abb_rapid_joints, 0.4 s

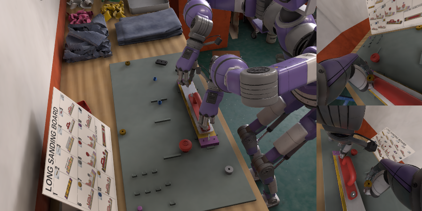R joints 114 49 -85 130 62 -66 46, 448 -50 136, 1 0 -100, 77 64 1, 17, tips 15 30 124, 24 61 126, 6 62 125, -10 43 56. L joints 133 28 -119 126 70 -98 154, 428 132 72, 0 0 -100, -57 -82 0, 18, tips 16 -30 124, 23 -63 125, 7 -63 125, -10 -43 56. Torso joints 392. Base. Camera 695 855 915, -9 -71 -70, -98 19 -7
T_ROB_R: MoveAbsJ [113.8,48.6,-84.8,129.5,61.6,-65.6,46.0], vmax, fine, tool0;
T_ROB_R: g_MoveTo 17.3;
T_ROB_R: Set_thumb [14.8,29.5,124.0];
T_ROB_R: Set_index [23.6,61.4,125.8];
T_ROB_R: Set_middle [5.9,62.2,124.7];
T_ROB_R: Set_ring [-9.9,43.0,55.9];
T_ROB_L: MoveAbsJ [133.1,27.8,-118.6,126.5,70.3,-98.5,154.3], vmax, fine, tool0;
T_ROB_L: g_MoveTo 17.7;
T_ROB_L: Set_thumb [16.0,-30.5,124.1];
T_ROB_L: Set_index [23.4,-63.1,124.9];
T_ROB_L: Set_middle [6.8,-63.3,124.9];
T_ROB_L: Set_ring [-10.0,-43.1,56.0];
Set_torso [392.1];
Set_base [0.0,0.0,0.0];

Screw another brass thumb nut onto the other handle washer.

T_ROB_R: MoveAbsJ [109.6,49.7,-86.5,133.4,55.5,-65.5,49.3], vmax, fine, tool0;
T_ROB_R: g_MoveTo 2.6;
T_ROB_R: Set_thumb [16.8,45.9,119.0];
T_ROB_R: Set_index [22.0,51.8,122.6];
T_ROB_R: Set_middle [5.8,55.3,121.9];
T_ROB_R: Set_ring [-9.9,42.2,56.5];
T_ROB_L: MoveAbsJ [133.1,27.7,-118.6,126.4,70.3,-98.5,154.3], vmax, fine, tool0;
T_ROB_L: g_MoveTo 3.1;
T_ROB_L: Set_thumb [18.3,-46.6,119.0];
T_ROB_L: Set_index [22.5,-54.8,122.4];
T_ROB_L: Set_middle [6.1,-54.9,121.3];
T_ROB_L: Set_ring [-10.0,-43.2,56.0];
